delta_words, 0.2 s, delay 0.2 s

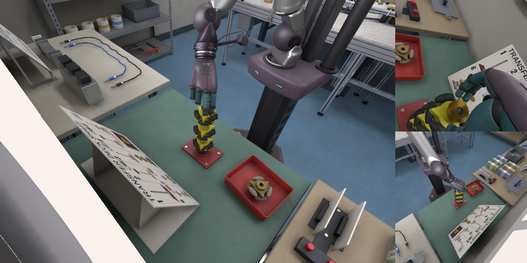R 48 410 478, 0 100 1, 0 1 -100, 44, tips 15 17 124, 23 76 125, 6 77 125, -10 40 66, -21 39 59. Camera 655, 3 74 67, 100 -4 0

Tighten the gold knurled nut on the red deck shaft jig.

R down 1 away 1 ccw 59 tipright 1 close 1t500500500i500500500m500500500r500500499l500500500
